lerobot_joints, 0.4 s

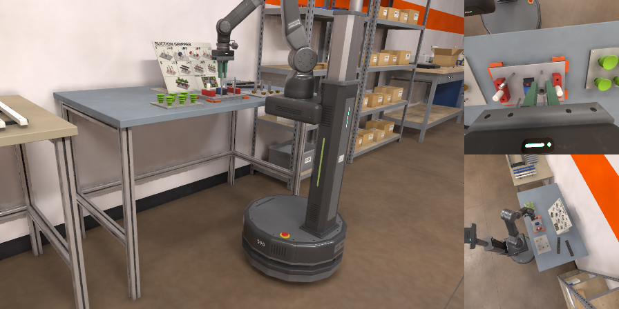R joints -50 26 107 0 47 51, 352 246 973, 0 0 -100, 2 100 0, 17. Torso joints 490. Base. Camera -880 1415 1153, 66 -68 -33, -70 -71 5
{"j1.pos": -49.8, "j2.pos": 26.2, "j3.pos": 106.7, "j4.pos": -0.1, "j5.pos": 46.9, "j6.pos": 50.9, "grip.pos": 15, "t1.pos": 490.4, "forward.pos": 0.0, "left.pos": 0.0, "turn_left.pos": 0.0}

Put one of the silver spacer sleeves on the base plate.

{"j1.pos": -49.8, "j2.pos": 32.1, "j3.pos": 108.8, "j4.pos": -0.1, "j5.pos": 39.0, "j6.pos": 50.9, "grip.pos": 0, "t1.pos": 490.5, "forward.pos": -0.1, "left.pos": 0.0, "turn_left.pos": 0.0}
